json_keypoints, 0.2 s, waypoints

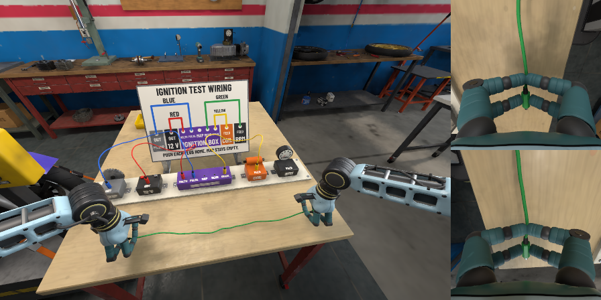R 402 -351 28, 3 3 -100, 100 -3 3, 0, tips 19 -5 108, 19 7 108, -19 11 108, -19 -11 108. L 396 239 40, 2 -4 -100, -100 -2 -2, 0, tips 19 6 108, 19 -6 108, -19 -11 107, -19 12 107. Base. Camera 137 -13 594, 75 -11 -65, -15 -99 0
{"right": {"points": [399.1, -355.4, 147.7, 392.5, -351.2, 27.6, 412.5, -351.7, 28.1], "thumb": [18.6, -4.7, 107.5], "index": [18.6, 6.7, 107.6], "middle": [-18.6, 11.2, 107.7], "ring": [-18.6, -11.3, 107.8]}, "left": {"points": [393.2, 244.0, 160.2, 385.8, 239.3, 40.1, 405.8, 239.7, 40.6], "thumb": [18.6, 5.6, 107.7], "index": [18.6, -5.8, 107.6], "middle": [-18.6, -11.2, 107.4], "ring": [-18.6, 11.5, 107.3]}, "base": [0.0, 0.0, 0.000]}

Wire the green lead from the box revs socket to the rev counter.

{"right": {"points": [389.4, -367.8, 161.9, 395.1, -350.1, 42.9, 414.8, -353.0, 45.1], "thumb": [18.6, 2.4, 102.3], "index": [18.6, -5.7, 97.5], "middle": [-18.6, -1.6, 98.1], "ring": [-18.6, 1.6, 98.1]}, "left": {"points": [391.1, 255.4, 179.7, 389.5, 234.7, 61.1, 409.4, 235.8, 62.3], "thumb": [18.6, -2.1, 102.1], "index": [18.6, 6.0, 98.0], "middle": [-18.6, 0.5, 98.6], "ring": [-18.6, -0.2, 98.5]}, "base": [-0.1, -0.1, 0.000]}
